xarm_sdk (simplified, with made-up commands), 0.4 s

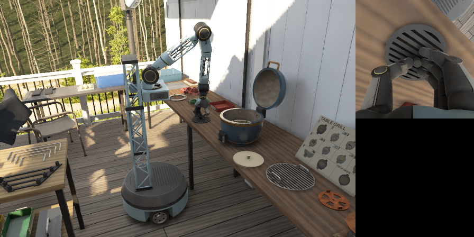R 474 32 28, -4 5 -100, -63 77 7, 14, tips 0 -15 171, 30 19 175, 0 23 177, -30 18 175. Base. Camera -114 -1984 894, 17 91 -38, 98 -20 -5
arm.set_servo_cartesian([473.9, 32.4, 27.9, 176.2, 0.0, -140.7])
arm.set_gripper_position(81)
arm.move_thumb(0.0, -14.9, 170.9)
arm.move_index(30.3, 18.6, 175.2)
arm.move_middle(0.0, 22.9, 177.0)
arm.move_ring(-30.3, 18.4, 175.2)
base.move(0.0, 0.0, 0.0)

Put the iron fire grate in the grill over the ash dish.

arm.set_servo_cartesian([473.2, 33.2, 39.0, 176.0, 0.0, -140.8])
arm.set_gripper_position(0)
arm.move_thumb(0.0, -0.6, 166.0)
arm.move_index(30.3, 9.2, 173.3)
arm.move_middle(0.0, 6.4, 172.5)
arm.move_ring(-30.3, 10.2, 173.7)
base.move(0.2, 0.0, 0.0)
